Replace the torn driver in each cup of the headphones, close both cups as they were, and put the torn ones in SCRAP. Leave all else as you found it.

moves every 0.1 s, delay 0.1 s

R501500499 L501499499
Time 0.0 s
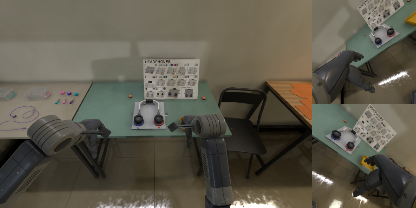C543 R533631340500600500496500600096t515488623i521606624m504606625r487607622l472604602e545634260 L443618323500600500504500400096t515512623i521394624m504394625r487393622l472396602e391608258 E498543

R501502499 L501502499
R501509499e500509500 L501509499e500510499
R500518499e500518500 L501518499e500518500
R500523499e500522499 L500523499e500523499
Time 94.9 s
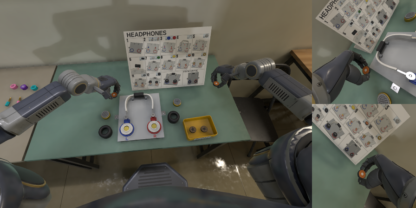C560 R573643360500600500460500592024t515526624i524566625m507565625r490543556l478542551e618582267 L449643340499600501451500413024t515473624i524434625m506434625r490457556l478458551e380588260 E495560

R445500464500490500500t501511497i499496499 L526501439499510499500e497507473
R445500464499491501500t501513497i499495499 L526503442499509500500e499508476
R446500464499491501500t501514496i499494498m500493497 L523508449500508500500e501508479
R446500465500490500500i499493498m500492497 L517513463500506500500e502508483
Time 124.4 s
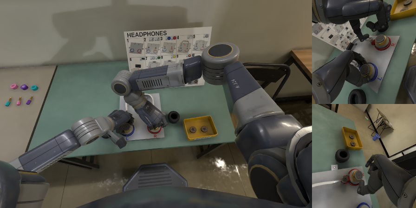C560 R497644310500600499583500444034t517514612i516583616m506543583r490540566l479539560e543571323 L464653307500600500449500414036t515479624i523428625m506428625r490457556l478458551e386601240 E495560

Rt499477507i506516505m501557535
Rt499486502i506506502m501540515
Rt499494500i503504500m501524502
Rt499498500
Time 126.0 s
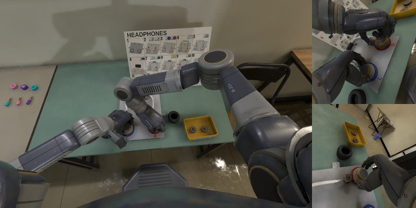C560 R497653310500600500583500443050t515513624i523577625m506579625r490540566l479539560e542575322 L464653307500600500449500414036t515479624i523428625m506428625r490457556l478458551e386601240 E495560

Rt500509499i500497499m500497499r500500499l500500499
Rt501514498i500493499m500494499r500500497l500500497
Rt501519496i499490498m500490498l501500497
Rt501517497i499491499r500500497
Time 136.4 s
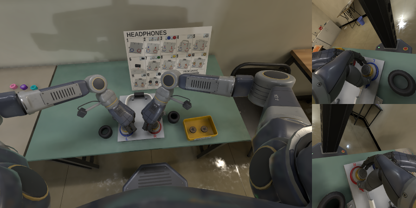C560 R497651310500600500450500414046t515516625i524577626m506577625r490540563l478540558e578583313 L464651307499600500410499544045t515483624i523423625m506423625r490460564l478460557e384574279 E495560

R501500499500452500500r500500502l501500501e453491519 L500499498500452499500e479491467
R501500499500456499500r500500502 L501499499500456500500
R501500499500461500500r500500502e461490511 L501500500500461500500l500501501e491485486
R501500499500466500500l500499501 L502500499500466499500e493504480
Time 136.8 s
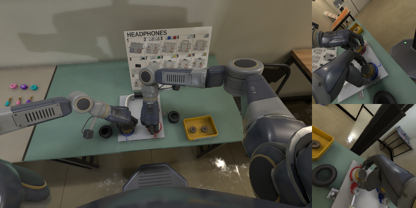C560 R497651310500600500514500401046t515516625i524577626m506577625r490540566l479540559e560580320 L464652307499600500402499479045t515483624i523423625m506423625r490460566l479461559e378568268 E495560

R501501499500468500500 L502500498500468500500e495528469
R501501499500468500500 L502500498500468500500e501550456
R501501499501465500500 L500501500501464500500
R501502500501461500500 L500502501501460501500
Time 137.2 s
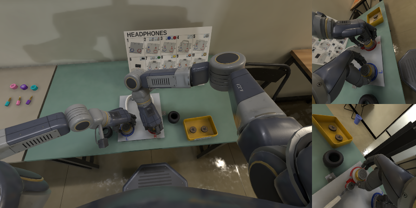C560 R497652310500600500561500420046t515516625i524577626m506577625r490540566l479539560e548576322 L464652306501600499424500435045t515483624i523423625m506423625r490460566l478461559e378587250 E495560

R501502499500466500500t500505500i500495500m500495500e478493500 L500502501501465501500t500495500i500505500m500505500
R501501499500481500500 L500501501500480501500
R501501500500494500500t500505500i500494500m500495500 L501501501500493501500t500495500i500505500m500505500
R501501500t500500499i500497500m500499500 L500501500500500501500t500499500i500501500m500501500
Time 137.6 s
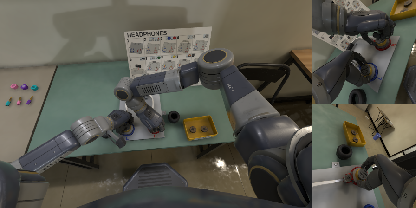C560 R497653311500600500583500444039t515519625i524573626m506573625r490540566l479539560e542575322 L464653307500600500450500413039t515481624i523427625m506427625r490460566l478461559e387603239 E495560

R501500499500501500500t501507499i500497499m500497499r500500499l500500499 L500500499t501491499i500503500m500504499r500500499l501499499
R501500499500502500500t501515497i499494498m500494498r500500497l501500497 Lt501483497i499507499m500507498r500500497l501499497
R500500499500508500500t502519496i499492498m500492497 L500501499500508500500t501480495i499510498m500509497
R501500499500524500500t501514497i499494499m500494498r500500497l501501497e513505500 L501502498500524500500r500500497l501500497
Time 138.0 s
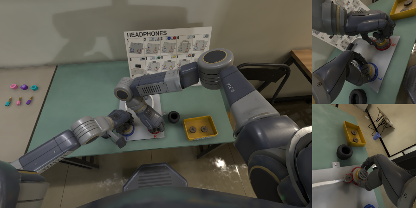C560 R497653311500600500580500440036t515521624i524572625m506572625r490540564l479539558e543575322 L464653307500600500446500416036t516478624i524427626m506427625r490460563l479460557e385600240 E495560

R501501500500537500500i499493499r500500497l501501497 L501502498500537501500t501480495i499512497m500511497r500500497
R501501500500538500500t502514498r500500497 L501501499500538500500l500500498e478432558
R501501500500533500500t502516497i499491498m500492498r500500497l500500498 L501501500500534500500r500499497l500500498
R501501499501530500500t503517496i499490498m500490497r500500497l500500498e525506497 L500501500500531500500e503452547
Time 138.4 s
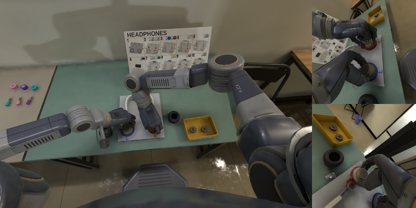C560 R497653310500600499539499408036t514522624i524573625m506573625r491540560l479540555e553579321 L464653307499600500411499455035t515478624i524428625m507428625r490460560l479460554e376574262 E495560

R501501499501530500500t503518496i498489498l500500498 L500502501500530500500i499510498r500499497l500499498e506485525
R501501500500535501500r500501498l500501498 L500502501500534500500e507522505
R501501500500540501500 L500501500500540499500e511532506
R501501500500544500500r499501499l500501499 L501501499500546499500r500499498l500499499
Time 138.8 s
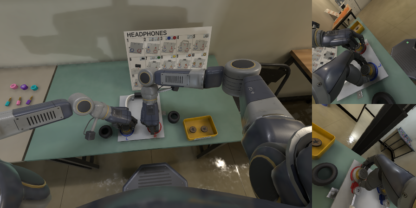C560 R497653311500600500487500401036t515522624i524572625m506572625r491541558l479540552e567582318 L464653307499600500400499504035t516478624i524428625m507428625r490459557l478459552e379576269 E495560

R501501500500550500500e547510480 L501502499500551500500
R501502500500555500500r499501499l500501499 L501501499500555500500
R502501500501556500500e548506471 L501501499499557500500e536497549
R501501499501554500500 L501501499499555500500
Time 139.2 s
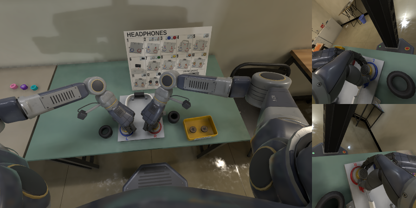C560 R497653310501600500421501439036t515522624i524573625m506572625r490542557l478542551e587586308 L464653307500600501433500574035t516478624i524428625m507428625r490458556l478459551e391577286 E495560

R501501499500549501500r500502499 L501501499500549500500e538494539
R501501499500544501500e524514472 L501501499500545500500
R501501498501542500500e516525468 L500501499500543500500
R500501498501541500500 L500501499500542500500e532488524
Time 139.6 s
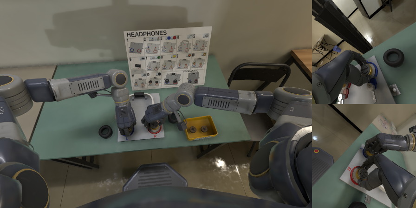C560 R497653310500600500400500504036t515522624i524572626m506572625r490543556l478542551e598591296 L464653307501600501496499600035t516478624i524428625m507428625r490458556l478459551e405574300 E495560

R500501498500541500500 L500501499500542501500e534485523
R500501498500544500500e486554449 L500501499500545501500
R500501499501548499500t502517496i499490498m500491498 L500501499500548500500t500481495r500499500l500500499
R500500500501537499500t501508498i500495499m500496499 L500501499499537500500t500491498i499505499m500505499e524492511
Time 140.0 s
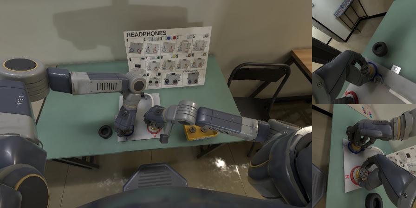C560 R496653310500600499423500564036t515521624i524572626m506572625r490543556l478542551e593612275 L463653307500600500558499581035t516478624i524428625m507428625r490458556l478459551e417569308 E495560

R500500500501518499500t500499500i500501500m500501500 L500501499499518500500t500501500i500499500m500499500r500501500l500500501
Rt500499500i500502500m500502500 L500501499500505500500t500501500i500498500m500498500r500501500l500500501
R500500499500500500500t500498500i500503500m500503500 Lt500502500i500497500m500497500
R500499499500486500500t500498500i500503500m500503500 L500499499500487500500t500503500i500496500m500496500
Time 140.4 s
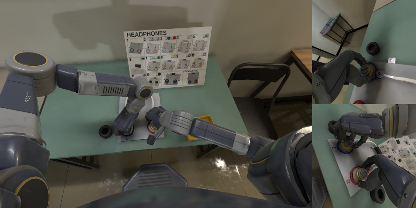C560 R497653310500600500434500575040t515519624i524574626m506574625r490543556l478542551e589616271 L464653307500600500571500571040t517481624i524426625m507426625r490458556l478459552e421567310 E495560

R500498498500466500500t500498500 L500497499500467500500i500497500
R500497499500455500500i500502500r500498502l500499502 L500497499500455500500r500500501l501500501e474510487
R500496500500454500500r500498503l500498504 L500497499500454500500t499501500r500500503l501501503
R499496500500456501500l500499503e505447549 L499497499500456500500r500501503e470506482
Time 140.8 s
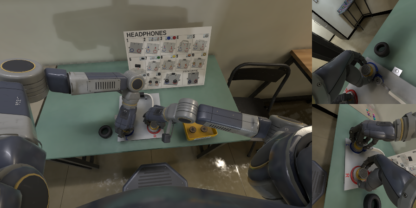C560 R497653310501600500404501527045t515517624i524577626m506576625r490542558l478541553e598597290 L464652307500600500520500598046t516483624i524423625m507422625r490458558l478459553e410571304 E495560

R499497500500458501500m500501500r500498503e494461538 L499498499500458500500r500501507l501502505
R499497499500458501500r500498503l501500502 L499499499500459500500t499500500r500501505l500500503
R499498499500457501500r500498503 L500499498500458499500r500500504l500500503e468507472
R499499499500452501500r500500502l500500502 L500499498501453499500r500500502l500500502
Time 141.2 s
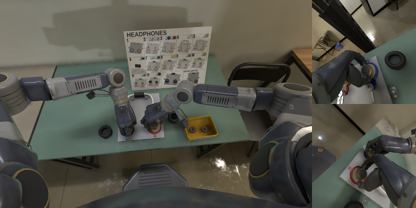C560 R497652310501600500407501464045t515517624i524577626m506577625r490539562l478540556e593585304 L464652307500600500457500590046t515484624i524423625m507422625r490460564l478460557e397573294 E495560

R500500499500447500500r500500502l500500502 L499500499500447500500r500500502l501501502e464506459
R499500498499444500500r500500502 L499500500500444500500
R499499498499444500500r500500502l500500502e449493527 L500500499500445500500e471498457
R500499498500450500500 L501499498500451500500
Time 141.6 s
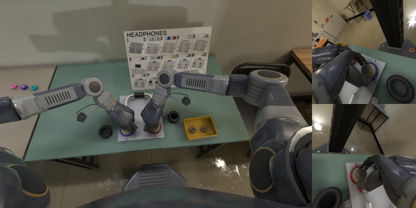C560 R497652310500600500462500407045t515517624i524577626m506577625r490539564l478540558e574584315 L464652307500600500405500531046t515484624i524423625m507422625r490460566l479461559e382574275 E495560

R501499499500455500500r500501501e457489516 L501499499500456500500e484487474
R501500499500459500500r500501501l501499501 L501500500501459500500
R501501500500464500500r500501501 L501500499500464500500e492499481
R501501499500467500500 L502500498500467499500e495521472
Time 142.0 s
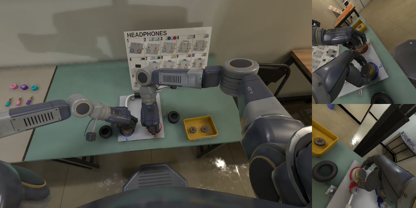C560 R497652310500600500523500403045t515517624i524577626m506577625r490540565l479539559e557580320 L464652307499600500404499471046t515484624i524423625m507422625r490460566l479461559e377571266 E495560

R501500499500468500500 L502500498500467500500
R501501499501465500500e473490504 L501501499500465500500e509557452
R501502499501462500500 L500502500501461501500
R501502499500463500500t500505501i500495500m500496501 L500502501501462501500t500495500i500505500m500505500
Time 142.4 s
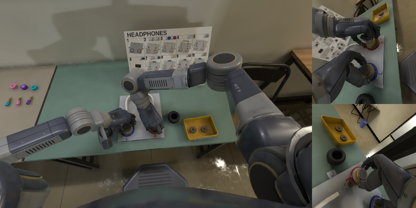C560 R497652310500600500570500428045t515517624i524577626m506577625r490540566l479539559e546576322 L464652306500600499433500426046t515484624i524423625m507422625r490460566l479461559e381593245 E495560

R501502499500477500500e485494500 L500500502501476501500
R501501499500492500500t500505500i500494500m500495500 L500500501500491501500t500495500i500505500m500505500
Rt500500499i500499500m500494500 Lt500501500i499500500m500506500
R501500500500501500500t500502500i500499500m500499500 L500501500500501500500t500496499i499502499m499502499
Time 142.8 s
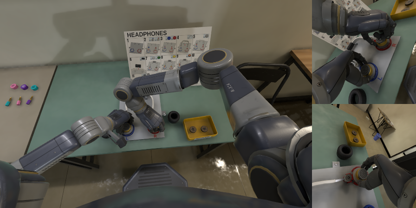C560 R497653310500600500583500444038t514519625i524573626m506573626r490540566l479539559e542575322 L464653307500600500451500413039t515481624i524427626m507427626r490460566l479461559e387603239 E495560

R501500499500502500500t501510498i499495499m500497499r500500499l500500499 L501500499500502500500t501488498i499506499m499504498r500500498l500500498
Rt502518496i499491498m500493497r500500497l500500497 L501500499500502501500t501481496i499508498m499506497r500500497
Rt502520496i499491498m500492497l501500497 Li499508499m500507498l501500497
Ri499490498m500491497r500500497 Li499509498m500508498r500500497
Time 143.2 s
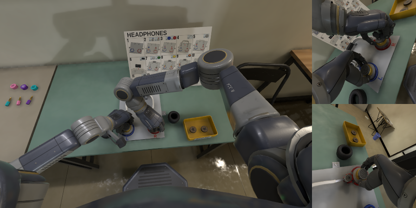C560 R497653310500600500582500443036t515521624i524572625m506572625r490540563l479539557e542575322 L464653307500600500449500414036t515479624i523428625m506428625r490460563l479461557e387602239 E495560

Rr500500497l501501498 Lt501483496r500500497l501499498
Rl500500498 Lt501482496i499510498r500500497l500500498
R501500499500505500500t502520495r500500497l500500498 L501500499500504500500r500500497l500500498
R501500499500520500500m499491497l500500498 L501501498500520500500t501481496m500508498l500500498
